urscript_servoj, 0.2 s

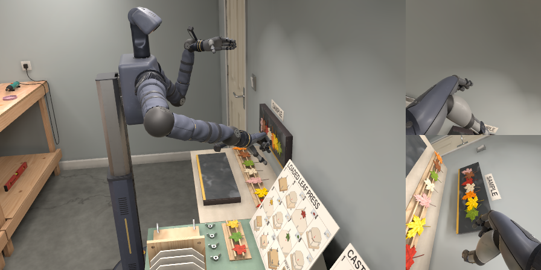R joints -44 87 17 119 43 -6 -7, 493 -356 225, 61 -12 -78, 50 82 27, 37, tips 15 11 125, 15 82 125, 6 44 75, -10 40 66, -21 39 60. L joints 30 33 23 131 77 -74 63, 463 224 579, 28 -94 -21, -93 -20 -32, 96, tips 15 12 123, 21 -106 124, 4 -106 125, -13 -107 122, -28 -104 102. Torso joints 854. Camera 45 -1626 857, 14 92 -37, 98 -17 -5
servoj([-0.7682, 1.5244, 0.2895, 2.0707, 0.7557, -0.0990, -0.1221]) # right
rq_move(157) # right
set_thumb([0.015, 0.011, 0.125]) # right
set_index([0.015, 0.082, 0.125]) # right
set_middle([0.006, 0.044, 0.075]) # right
set_ring([-0.010, 0.040, 0.066]) # right
set_little([-0.021, 0.039, 0.060]) # right
servoj([0.5256, 0.5726, 0.3961, 2.2822, 1.3500, -1.2831, 1.1065]) # left
rq_move(0) # left
set_thumb([0.015, 0.012, 0.123]) # left
set_index([0.021, -0.106, 0.124]) # left
set_middle([0.004, -0.106, 0.125]) # left
set_ring([-0.013, -0.107, 0.122]) # left
set_little([-0.028, -0.104, 0.102]) # left
set_torso([0.854])

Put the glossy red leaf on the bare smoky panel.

servoj([-0.5338, 1.5333, 0.0252, 2.0491, 0.6414, -0.0665, -0.0533]) # right
rq_move(159) # right
set_thumb([0.015, 0.010, 0.125]) # right
set_middle([0.006, 0.044, 0.074]) # right
servoj([0.5267, 0.5724, 0.3942, 2.2817, 1.3488, -1.2828, 1.1070]) # left
